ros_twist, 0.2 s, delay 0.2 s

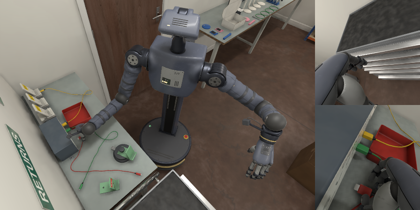R 451 -495 11, 20 -14 -97, -58 -81 0, 17, tips 17 24 106, 17 70 108, 6 43 74, -10 40 66, -22 39 59. L 432 457 322, 0 0 -100, -100 0 0, 96, tips 15 12 123, 21 -106 124, 4 -106 125, -13 -107 122, -28 -104 102. Base. Camera 839 125 1107, -59 -16 -79, -31 95 4

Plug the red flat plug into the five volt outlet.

right_twist: {linear: {x: -0.004, y: 0.009, z: -0.014}, angular: {x: -0.09, y: 0.02, z: 0.03}}
right_gripper: {position: 0.004}
right_thumb: {thumb_x: 0.001, thumb_y: 0.011, thumb_z: -0.006}
right_index: {index_x: 0.003, index_y: -0.017, index_z: -0.002}
right_middle: {middle_x: 0.000, middle_y: -0.001, middle_z: -0.005}
right_ring: {ring_x: 0.000, ring_y: 0.000, ring_z: 0.000}
right_little: {little_x: 0.002, little_y: 0.000, little_z: -0.006}
left_twist: {linear: {x: 0.000, y: 0.000, z: 0.000}, angular: {x: 0.00, y: 0.00, z: 0.00}}
left_gripper: {position: 0.096}
left_thumb: {thumb_x: 0.000, thumb_y: 0.000, thumb_z: 0.000}
left_index: {index_x: 0.000, index_y: 0.000, index_z: 0.000}
left_middle: {middle_x: 0.000, middle_y: 0.000, middle_z: 0.000}
left_ring: {ring_x: 0.000, ring_y: 0.000, ring_z: 0.000}
left_little: {little_x: 0.000, little_y: 0.000, little_z: 0.000}
cmd_vel: {linear: {x: 0.000, y: 0.000}, angular: {z: 0.00}}
